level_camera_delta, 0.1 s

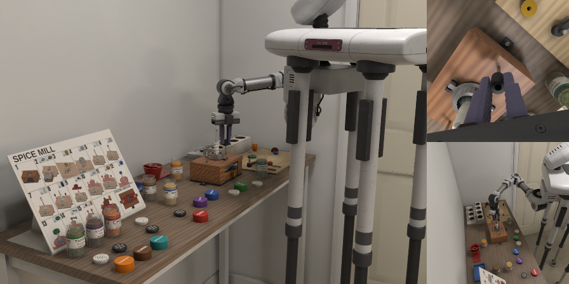R 49 478 2043, -1 100 0, 92 1 38, 17. Base. Camera 620, 0 23 97, 100 0 0

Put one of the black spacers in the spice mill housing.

R500506500500500500484
